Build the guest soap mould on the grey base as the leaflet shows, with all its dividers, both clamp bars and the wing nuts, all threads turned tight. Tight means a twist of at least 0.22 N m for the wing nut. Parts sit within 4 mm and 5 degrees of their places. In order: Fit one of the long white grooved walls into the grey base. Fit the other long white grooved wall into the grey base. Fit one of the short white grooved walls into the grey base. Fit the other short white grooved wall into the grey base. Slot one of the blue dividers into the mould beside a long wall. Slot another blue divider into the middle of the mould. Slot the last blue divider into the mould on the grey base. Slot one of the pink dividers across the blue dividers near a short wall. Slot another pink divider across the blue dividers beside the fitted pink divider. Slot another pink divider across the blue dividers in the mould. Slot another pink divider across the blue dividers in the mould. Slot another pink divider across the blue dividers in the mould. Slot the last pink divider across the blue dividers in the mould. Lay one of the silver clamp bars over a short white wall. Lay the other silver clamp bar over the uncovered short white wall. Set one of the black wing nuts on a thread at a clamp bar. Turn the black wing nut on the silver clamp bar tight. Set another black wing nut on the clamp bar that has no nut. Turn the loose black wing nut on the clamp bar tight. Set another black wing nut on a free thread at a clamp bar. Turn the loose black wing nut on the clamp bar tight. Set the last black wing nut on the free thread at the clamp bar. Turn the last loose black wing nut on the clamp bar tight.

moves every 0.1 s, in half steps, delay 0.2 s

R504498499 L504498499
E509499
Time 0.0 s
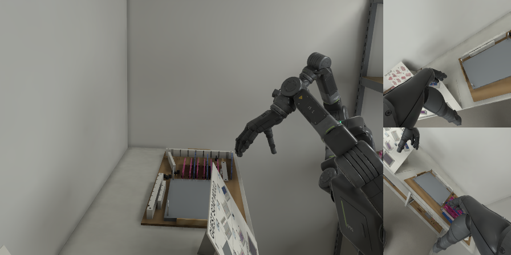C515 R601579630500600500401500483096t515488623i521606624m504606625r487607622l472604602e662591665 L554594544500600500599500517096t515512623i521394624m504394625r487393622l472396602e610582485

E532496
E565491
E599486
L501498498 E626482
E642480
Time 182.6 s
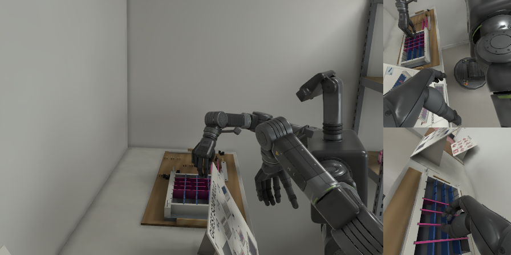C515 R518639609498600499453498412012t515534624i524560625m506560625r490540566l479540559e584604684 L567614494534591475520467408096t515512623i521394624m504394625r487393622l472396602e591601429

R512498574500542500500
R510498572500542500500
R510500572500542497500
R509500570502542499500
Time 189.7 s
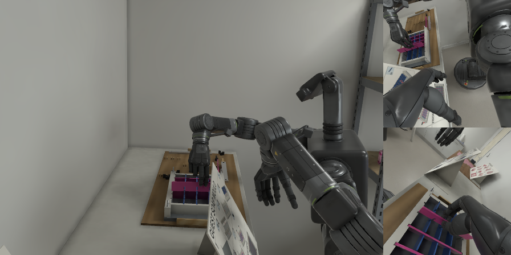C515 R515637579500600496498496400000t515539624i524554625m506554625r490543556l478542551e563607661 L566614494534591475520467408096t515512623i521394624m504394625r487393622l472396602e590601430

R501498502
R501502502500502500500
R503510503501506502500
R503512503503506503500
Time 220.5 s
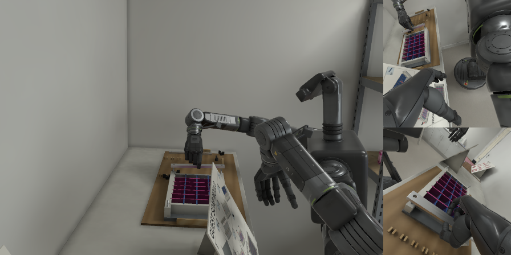C515 R510644633501600493501493400008t518531606i520562608m507545563r490543556l478542551e579609680 L566614494534591475520467408096t515512623i521394624m504394625r487393622l472396602e590602430

R501504502503506503500
R501508502
R503510500
R503506500
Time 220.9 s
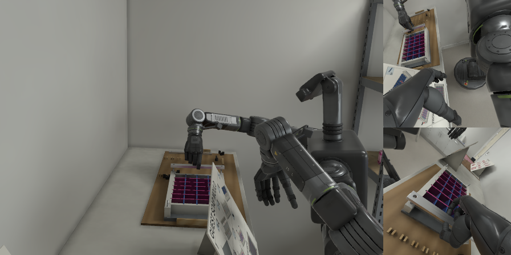C515 R510645633499600495498495400008t518531606i520562608m507545563r490543556l478542551e580609681 L566614494534591475520467408096t515512623i521394624m504394625r487393622l472396602e590602430

hold
hold
hold
R501504502
R501512502t501507498e501498502
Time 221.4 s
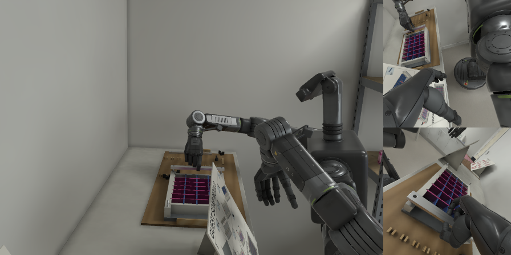C515 R510646633499600495498495400008t518531606i520562608m507545563r490543556l478542551e580610681 L566614494534591475520467408096t515512623i521394624m504394625r487393622l472396602e590602430

R501516502
R501512502
R502510499
R503508500501500502500
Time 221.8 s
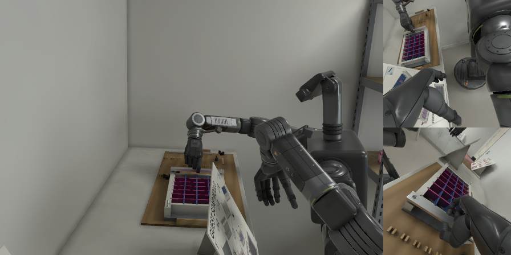C515 R510649633499600495498495400008t519530607i520562608m507545563r490543556l478542551e580610681 L566614494534591475520467408096t515512623i521394624m504394625r487393622l472396602e590602430

hold
hold
R501498502
hold
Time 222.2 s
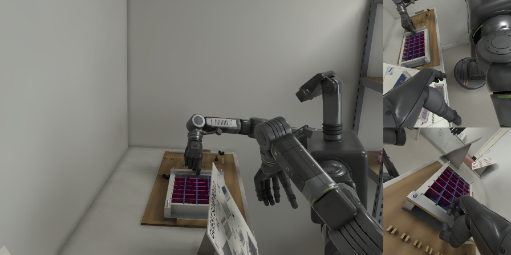C515 R510650633499600495498495400009t519530607i520562608m507545563r490543556l478542551e580611681 L566614494534591475520467408096t515512623i521394624m504394625r487393622l472396602e590602430

hold
Rt501504498i500494497
Rt500501500i500499500
Rt500499500i500501500
Rt499498500i500502500
Rt500497500i500502499
Rt500496501i500502500
Rt499494501i499507500m500499504r500499504l500499503
Rt499496499i498506500m500498507
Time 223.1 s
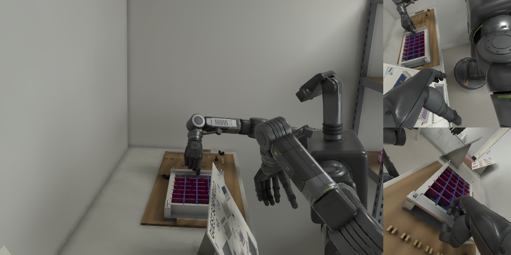C515 R510650633499600495498495400013t518527607i520565608m507545563r490543556l478542551e580611681 L566614494534591475520467408096t515512623i521394624m504394625r487393622l472396602e590602430

Rm500498507r500498507l501498506
Rt499500499i498501500m500500506l500499503
R501486502m500501505r500500503l500500503
R501466502r500500502l500500502
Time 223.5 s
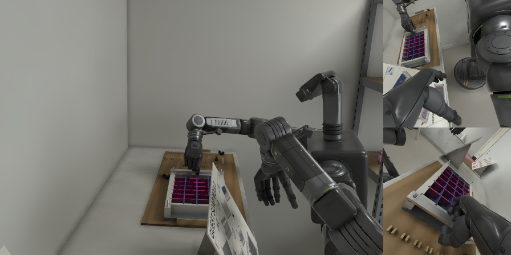C515 R510650633499600495498495400019t518523607i518571608m507542570r490541562l478540556e580611681 L566614494534591475520467408096t515512623i521394624m504394625r487393622l472396602e590602430

R503444500r500500502
R503434500r500500502
R503442500l501500501
Rr500500501
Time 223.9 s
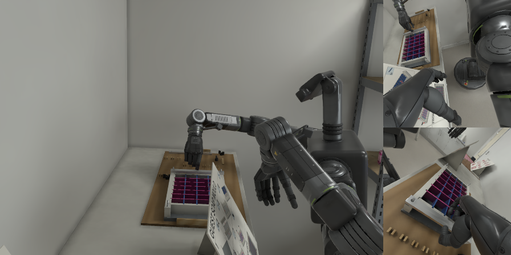C515 R510643633499600495498495400020t517523607i517571608m507544574r490540565l478540558e580609681 L566614494534591475520467408096t515512623i521394624m504394625r487393622l472396602e590602430

R501490502
Rl500499501
hold
B500500501
B500500508
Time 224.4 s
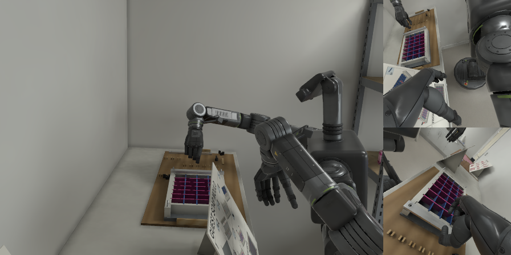C515 R510638633499600495498495400020t517523607i517571608m507544574r490540566l479539560e579606681 L566614494534591475520467408096t515512623i521394624m504394625r487393622l472396602e590602430

B501500523
B501500540
B501499554
R502498499 B501499563
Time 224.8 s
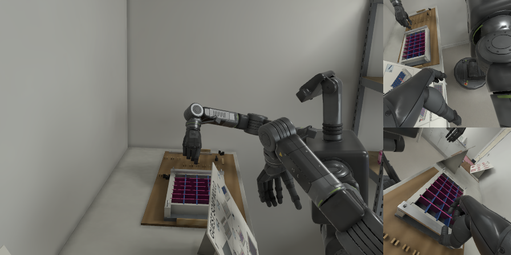C515 R507638629499600495502495400020t517523607i517571608m507544574r490540566l479539560e576606679 L569614492535591476524467409096t515512623i521394624m504394625r487393622l472396602e593602429

B502499571
B502500573
B502500570
B501500563
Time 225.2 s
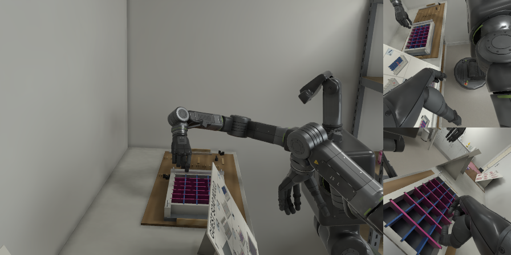C515 R496638605500600495521495402020t517523607i517571608m507544574r490540566l479539560e556606668 L583614482539591483540467415096t515512623i521394624m504394625r487393622l472396602e617602425

B501499552
B501499539
B500500523
hold
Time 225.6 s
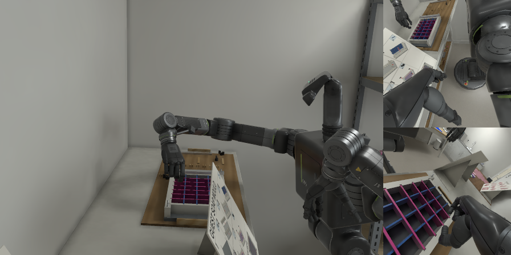C515 R490638581501600495537495407020t517523607i517571608m507544574r490540566l479539560e537606653 L597614475541591490554467423096t515512623i521394624m504394625r487393622l472396602e642602425

hold
hold
hold
R499498527500516500500t500501500i500499500 L495488520503508497500
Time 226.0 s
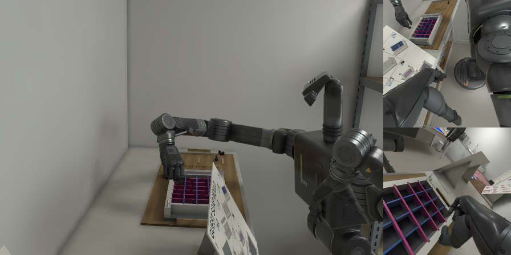C515 R490638578501600495540495408020t517523607i517571608m507544574r490540566l479539560e533606649 L599614474541591491556467424096t515512623i521394624m504394625r487393622l472396602e647602426

R497498551501532498500 L488478539506518492500
R496498569501542498500 L479480560510524489500
R495500568501542496500 L474488571511528487500
R495500568499542498500 L475496577510528485500
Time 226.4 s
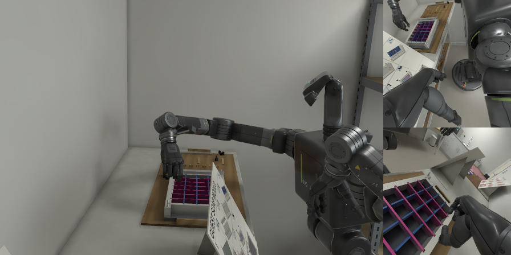C515 R489638585501600496523496403018t517523607i517570608m507544574r490540566l479539560e538606658 L597611481544589490547468418096t515512623i521394624m504394625r487393622l472396602e630606423

R497498567499542498500e543496561 L476498579510530485500
R497498567499542498500e544494556 L477502577508528485500
R497496567499540496500e548494553 L478506572508526485500
R497496567499542496500 L483512559507522486500
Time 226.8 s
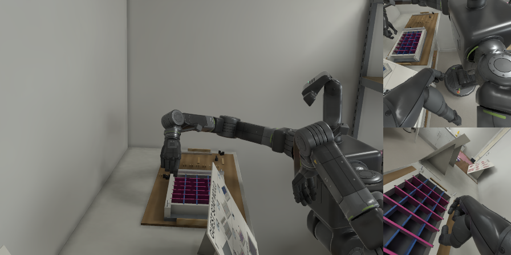C515 R489638597502600496498496400018t517524607i517570608m507544574r490540566l479539560e544606667 L593611494550586487529469409096t515512623i521394624m504394625r487393622l472396602e607611425

R497498567501542498500 L487518543505518488500
R497498565501542498500 L494514522503512495500
R497496565499542498500
R499496565499542496500
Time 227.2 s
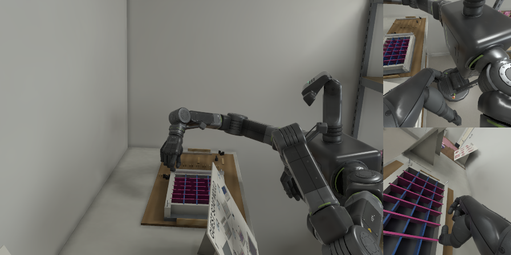C515 R488638610503600495470496405018t517524607i517570608m507544574r490540566l479539560e554606676 L589613505556581482513470405096t515512623i521394624m504394625r487393622l472396602e589614433

R499498565499540498500
R497498565499540498500
R497498565499542498500
R497498565499542498500
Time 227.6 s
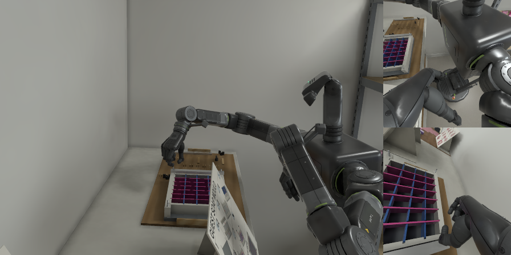C515 R488638623503600493444496417018t517524607i517570608m507544574r490540566l479539560e563606683 L589614505555581481512470405096t515512623i521394624m504394625r487393622l472396602e587614433

R497498565498542499500
R499498565498540499500
R497498565498542499500
R497496567499542496500
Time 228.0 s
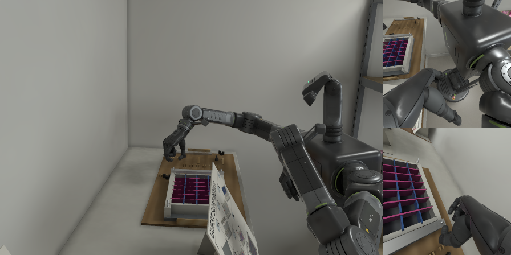C515 R487638636502600491423496437018t517524607i517570608m507544574r490540566l479539560e571606688 L589614505555581481512470405096t515512623i521394624m504394625r487393622l472396602e587614433

R497496565499542498500
R497496565498542499500
R499498565498542499500
R499498565498542499500
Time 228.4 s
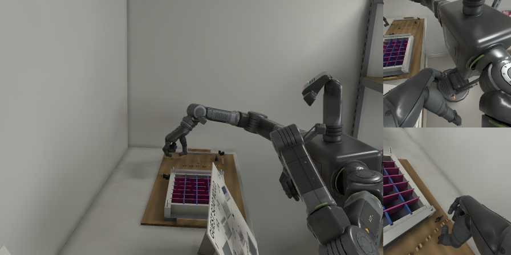C515 R486638649501599489408497461018t517524607i517570608m507544574r490540566l479539560e578607691 L589614505555581481512470405096t515512623i521394624m504394625r487393622l472396602e587614433

R498498563498540501500
R497496565498542501500
R496496563498542499500
R497498565498542499500
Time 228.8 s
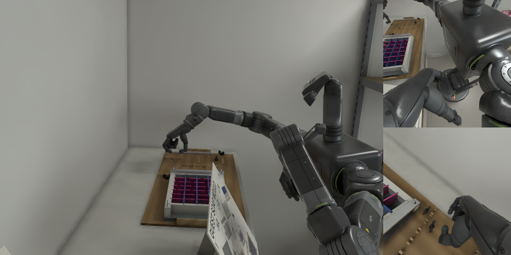C515 R486638662498599487401496489018t517524607i517570608m507544574r490540566l479539560e584607693 L589614505555581481512470405096t515512623i521394624m504394625r487393622l472396602e587614433

R498498563498540501500
R498498563498540501500
R499498565498542501500
R497498565498542501500
